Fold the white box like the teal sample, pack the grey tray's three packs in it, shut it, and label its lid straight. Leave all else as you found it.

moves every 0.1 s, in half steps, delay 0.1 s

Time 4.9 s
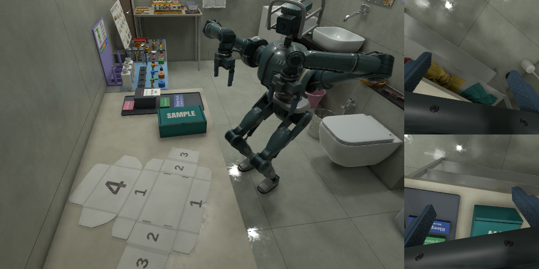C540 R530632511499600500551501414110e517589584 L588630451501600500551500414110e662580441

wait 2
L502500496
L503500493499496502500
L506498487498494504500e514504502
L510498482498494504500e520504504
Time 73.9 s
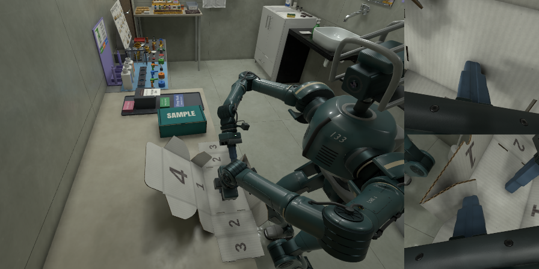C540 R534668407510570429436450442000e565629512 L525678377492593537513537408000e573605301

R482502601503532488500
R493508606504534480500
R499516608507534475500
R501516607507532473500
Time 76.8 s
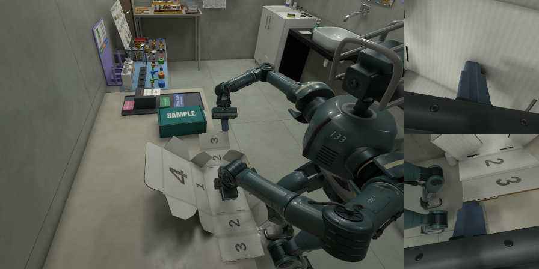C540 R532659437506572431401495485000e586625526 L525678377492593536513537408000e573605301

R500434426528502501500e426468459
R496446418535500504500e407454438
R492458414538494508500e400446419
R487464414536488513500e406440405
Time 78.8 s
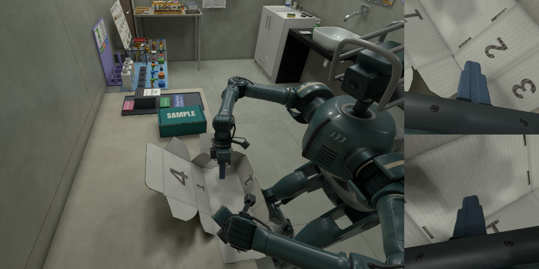C540 R525674385504593463509463408000e544624478 L522667335497581558577539450000e593610279

R502536494 L432524462509474469500
R502528496 L425526476507478473500
R500516500500500500500 L440522487507484479500
L457516492504490486500
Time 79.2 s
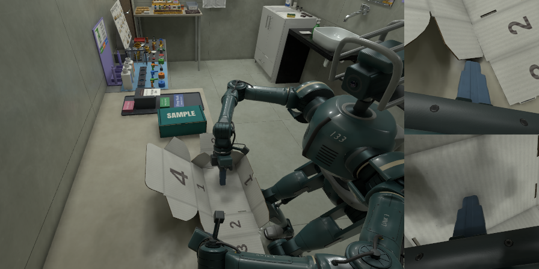C540 R525679385504593462514462409000e544627478 L507672328504577564591523467000e580616289

L477510497501494494500
hold
hold
hold
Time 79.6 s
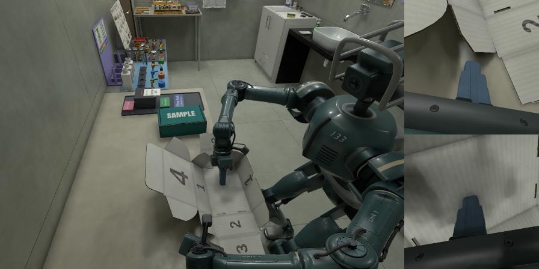C540 R525679385504593462514462409000e544627478 L506673328504577564592522468000e577618291

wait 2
L496502498
hold
L498502499
hold
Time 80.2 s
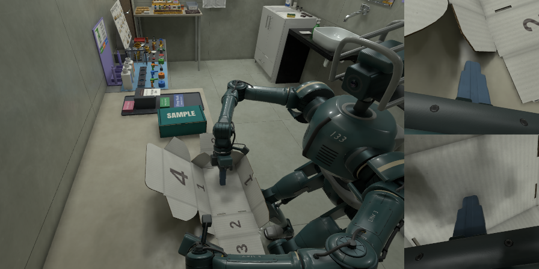C540 R525679385504593462514462409000e544627478 L505673328504577564592522468000e577618292

hold
R501514503 L497506516503500499500
R501516503 L496508533504500500500
L501504542506498502500
L512494538505494504500
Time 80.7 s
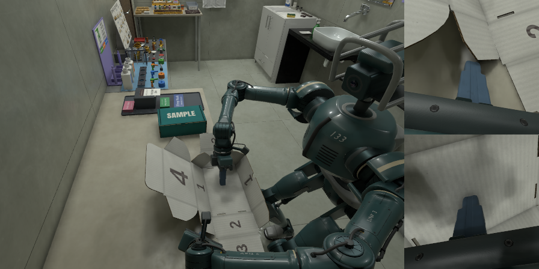C540 R525679385504592462514462409000e544627478 L506674335502575566592524470000e577619292

L530480526503488508500e545472456
L546470524501484513500e569462441
L550468535500480515500e574460445
L543472551499478517500e561466461
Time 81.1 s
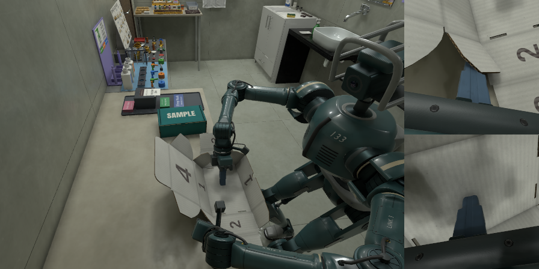C540 R525679385504592462514462409000e544627478 L515668341486574565593533482000e589612281

L527480568499480517500
L508490578497482516500
L484508576497484516500
L468520569497486516500
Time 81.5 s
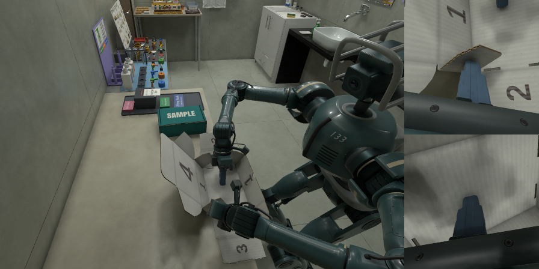C540 R525679385504592462514462409000e544627478 L516666355470573561590543493000e592606281

L466530548497488512500
L471526527497490507500
L494506499499498502500
L519482476502508494500
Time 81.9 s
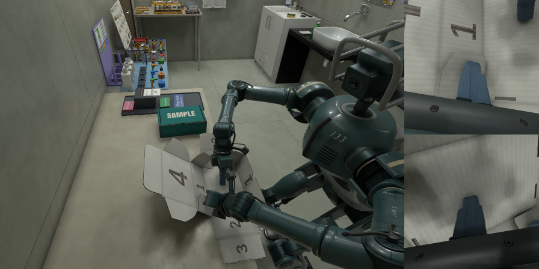C540 R525679385504592462514462409000e544627478 L511670361462572558588548497000e586603286

L537472446504514486500e544518460
L541476426505518483500e549522458
L548486420504520486500
L559500423503518493500
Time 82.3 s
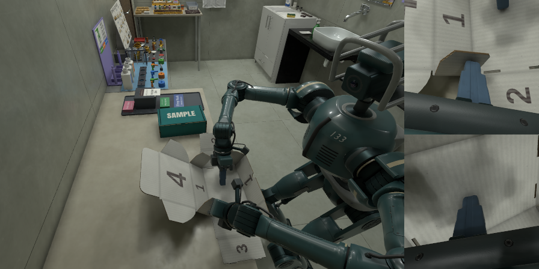C540 R525679385504592462514462409000e544627478 L522665346478573564591539486000e596608277

L575512432499516502500
L589516445499514508500
L598518455500512511500
L600518465500508511500
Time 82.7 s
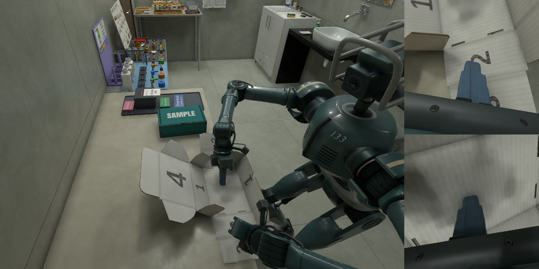C540 R525679385504592462514462409000e544627478 L538668335479572566587544479000e616615268

L600518485500502509500
L599518508501496507500
L580518526502494505500
L556520537501494503500
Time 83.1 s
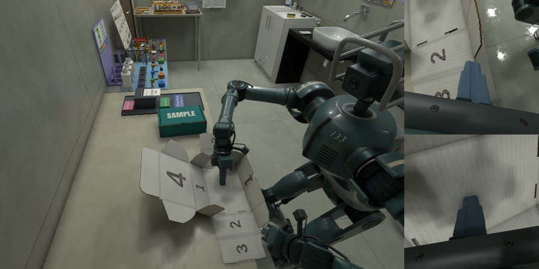C540 R525679385504592462514462409000e544627478 L560672337473570566584550481000e639624265

L525526548
L503528554500500500500
L495518537
R501516503
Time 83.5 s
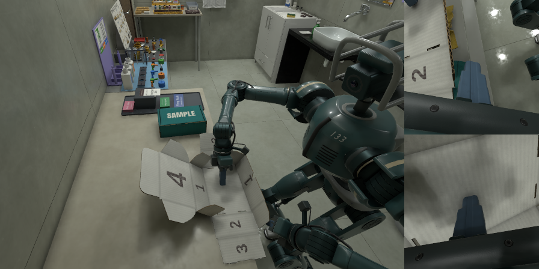C540 R525679385504592462514462409000e544627478 L562676345472570566584551481000e635623265

hold
hold
L481492498500502500500
L463480495500504500500
L446472494500508500500
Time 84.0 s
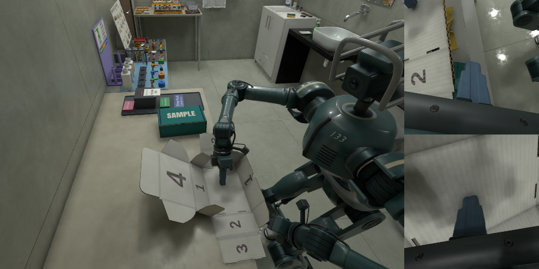C540 R525679385503592462514462409000e544627478 L559675345473570566584551481000e632622265

L435468498500512500500
L432470516500516500500
L438476538502520501500e407470523
L456484561502522501500e406472531
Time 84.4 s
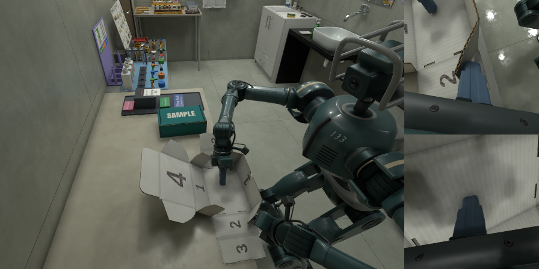C540 R525679385504592462514462409000e544627478 L545668348482570569581550470000e615616268

L474494574500524500500e417480531
L500508576500526500500e430490531
L518518569500526500500
L522518549500518500500
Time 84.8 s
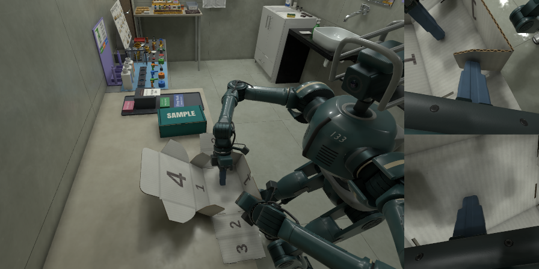C540 R525679385504592462514462409000e544627478 L543669362493570571575550457000e599613274

L515512522502508501500
L493496486502494501500
L476484455500482500500
L476482424498474499500
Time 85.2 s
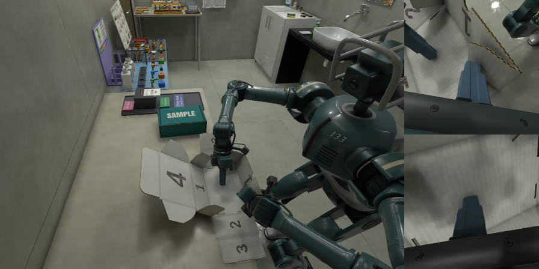C540 R525679385504592462514462409000e544627478 L543669362493570571575551458000e601614274

L489490404500468496500
L509500395500466489500
L523508392502466481500
L531514394500466474500e588520479
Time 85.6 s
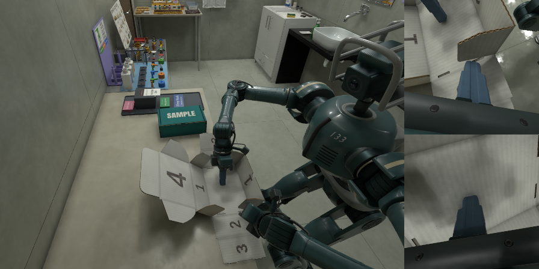C540 R525679385504592462514462409000e544627478 L545668341481571568587545478000e619617267

L535516395501466472500e582516488
L535516400501466472500
L532516407501468472500
L525512428501476478500
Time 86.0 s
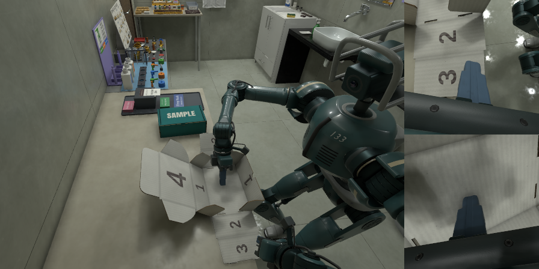C540 R525679385504592462514462409000e544627478 L552671320479574564596526501000e635622265

L514508452500484485500
L507504475
L501502492499498497500
hold
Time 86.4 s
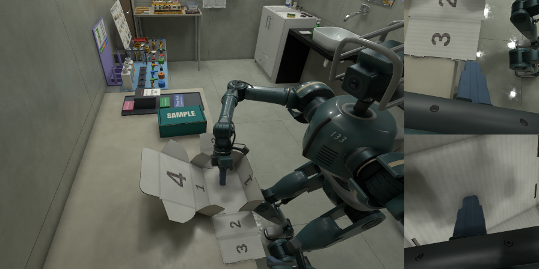C540 R525679385504592462514462409000e544627478 L554672313480575563598520508000e639624265

L497502501
L498504499
R503518503 L502518494498496495500
L507536490495490491500
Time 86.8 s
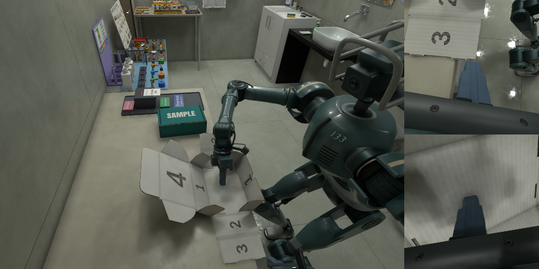C540 R525679385503592462515462409000e544627478 L555673312480576562598519509000e639624265

L508558492493488491500
L504572502492490494500
L494562515493494497500
L484538528496498498500
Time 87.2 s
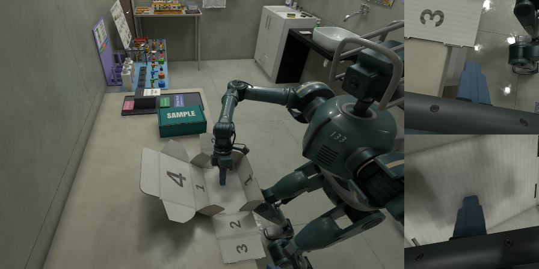C540 R525679385503592462515462409000e544627478 L556685312479580557598514515000e637624265

L480514535
L483496534503500499500
L488472523513502499500
L493452512523502497500
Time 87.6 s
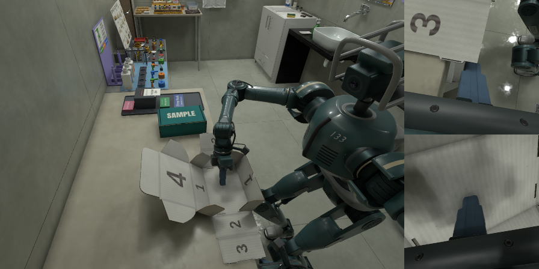C540 R525679385503592462515462409000e544627478 L552687319480579558598513515000e632623265

L493434510523502497500
L494422515521502496500
L491408526513502495500
L487404540505500493500
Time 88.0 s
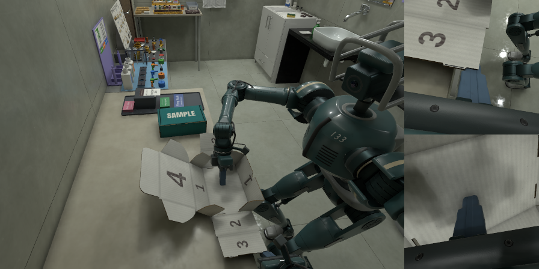C540 R525679385503592462514462409000e544627478 L551669323484569570599508515000e632622265

L482408556492500494500
L480420566481498494500
L475434577470498494500e427438518
L471448581465500496500e409424533
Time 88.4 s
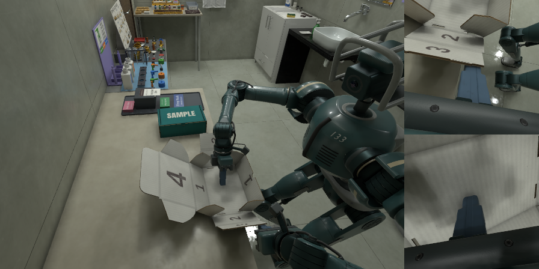C540 R525679385503592462514462409000e544627478 L547652336487579560599505515000e620613267

L464458583461508500500e397414551
L462462577461518505500e400416565
L464456563469530511500
L471452546477538514500
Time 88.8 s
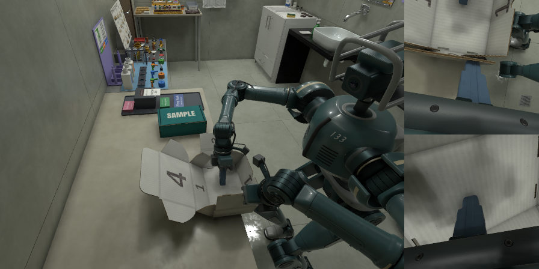C540 R525679385503592462514461409000e544627478 L540643352490592538599511501000e600596279

L474458535483542514500
L474470530487544516540
L474488524492540514540
L475504517492528508540
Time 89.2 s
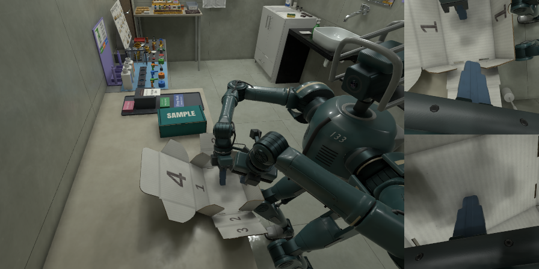C540 R525679385503592462514462409000e544627478 L535636358490594531594519472004e592591287

L471520502490504498540
L464530487487478490540
L457542473486460483540e473490532
L453546469483452479540
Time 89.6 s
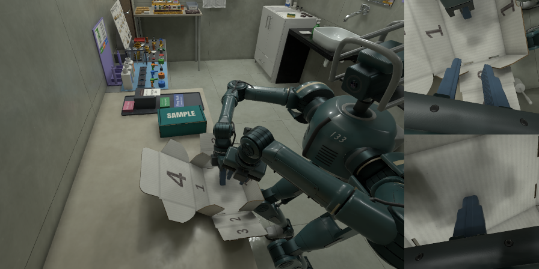C540 R525679385503592462514462409000e544627478 L529641357493597523595514473040e586590293

L453546467482450481540
L459542469482452481540
L467532475487464485540
L476522485491476490535
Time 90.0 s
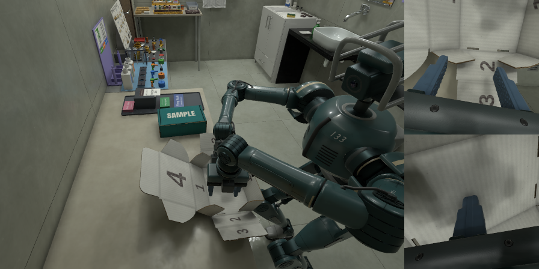C540 R525679385503592462514462409000e544627478 L519650350502600509599497510080e578591302

L488512493495488496500
hold
hold
hold
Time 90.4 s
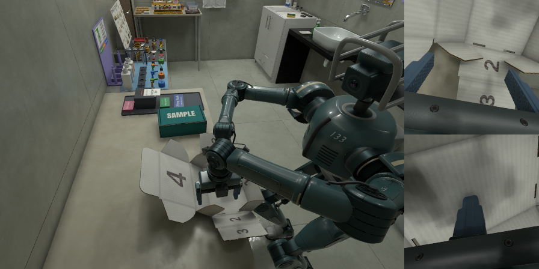C540 R525679385503592462514462409000e544627478 L518652349504600507599495515106e577592303

L500516500502500496500
L502530501501500492500
L508534501502500490500
L516526503501500492500
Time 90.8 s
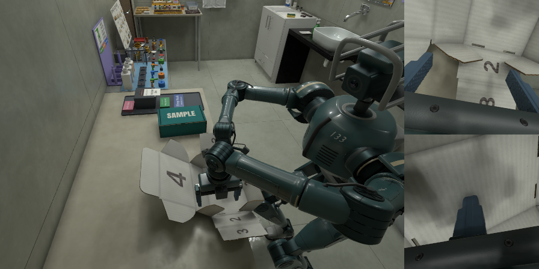C540 R525679385503592462514462409000e544627478 L518655349507599508598492515106e575594303

L527516503501500498500
L534506506
L537500505499502502500
L537502505499500502500e520484485
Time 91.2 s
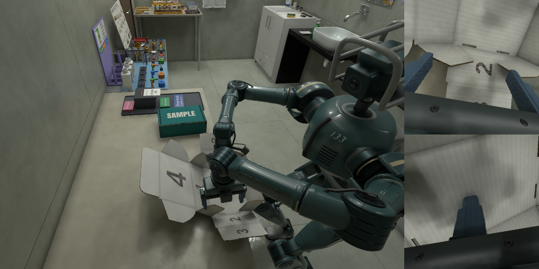C540 R525679385503592462514462409000e544627478 L524658350509599508598490515106e578594299

L539506506
L537508505500500500494
L530512506499502502500
L519514506500500504485
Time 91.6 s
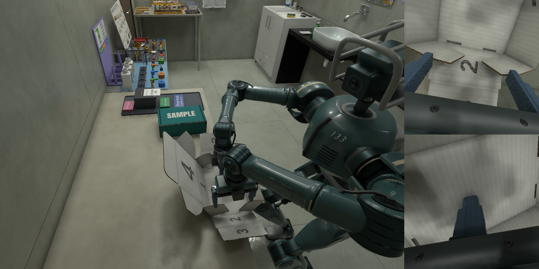C540 R525679385503592462515462409000e544627478 L533659352506600507599493515100e582591296

L505512504500500504500
L490508502499500506485
L486510507499500508500
L487510510499500508487
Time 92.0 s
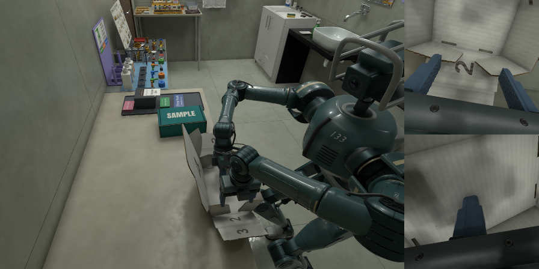C540 R525679385503592462515462409000e544627478 L533660352502600507599497515077e583591296

L493510512
L495508511499500502490
L496508509
L497506507
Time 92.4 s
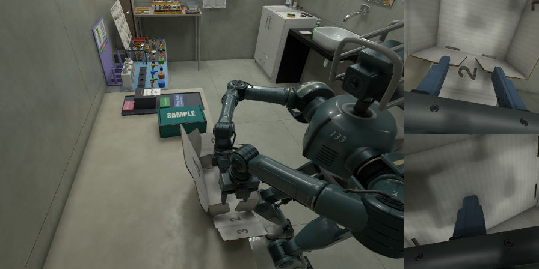C540 R525679385503592462515462409000e544627478 L532661354499600506599500515057e582591297

hold
L497504503
L497504501501500498500
L497504501
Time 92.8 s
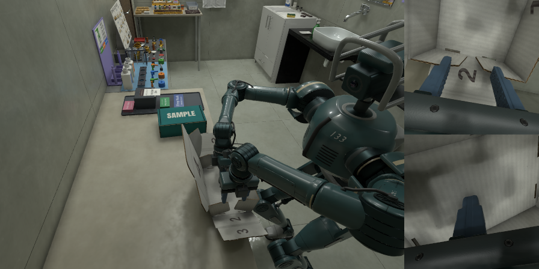C540 R525679385503592462515462409000e544627478 L532661355499600506599501515058e581591298

R503516503
R504504506
R504484511505500498500
R504452517508500501500
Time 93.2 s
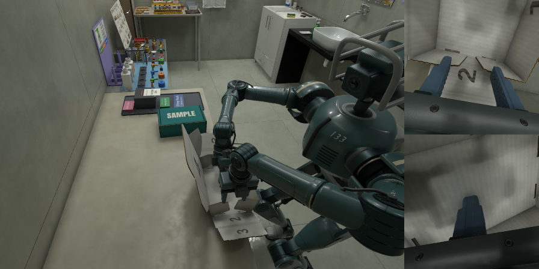C540 R526678386504593463514463408000e544626478 L532661355499600506599500515057e581591298

R500420520507500505516
R499410528507500505500
R498418540506500502500
R496442564
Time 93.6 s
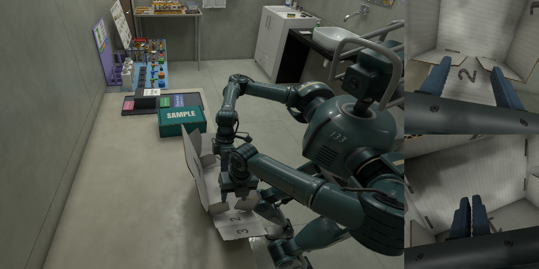C540 R526663390501594467515467407014e546617482 L532661355499600506599500515058e581591298

R494466585499500497500
R493482597497500497500
R493488602497500497500
R493490606498500495500
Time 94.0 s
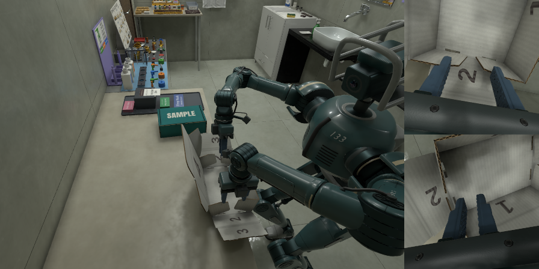C540 R524655409502594466515466407016e553617498 L532661355499600506599500515058e581591298

R491488605496500494500e554502571
R492490603493500495500
R491494601491500496500
R489504596485500495500
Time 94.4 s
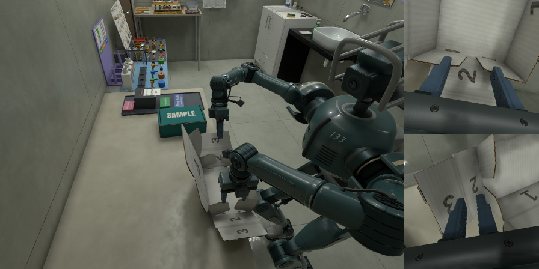C540 R523653431505592462514462409016e566619512 L532661355499600506599500515058e581591298

R488512584478500495500
R490514563479500498500
R493510541486500498500
R496506520492500499500
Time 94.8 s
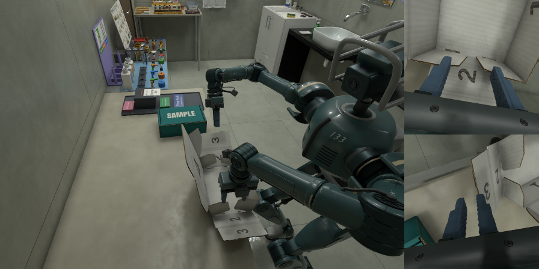C540 R521655448508586449513449415016e576623520 L532661355499600506599500515058e581591298

hold
hold
hold
hold
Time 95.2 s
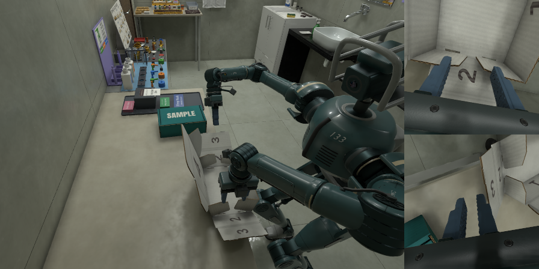C540 R521655449508585447512447416016e576624521 L532661355499600506599500515058e581591298

R502514501498500499500
R504530500494500499500
R508546497490500498500
R510550487488500497500
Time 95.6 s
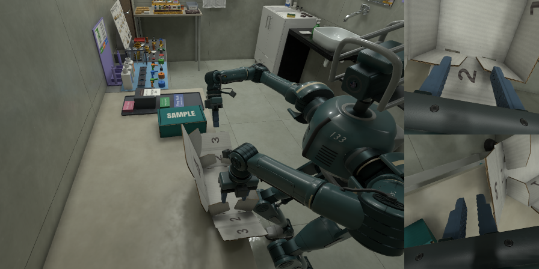C540 R522661449509582444512443418016e578626522 L532661355499600506599500515058e581591298

R511538470490500498500
R511516455489500500503e492504494
R508488447481500498500e490500493
R503470447474500495511e490504493
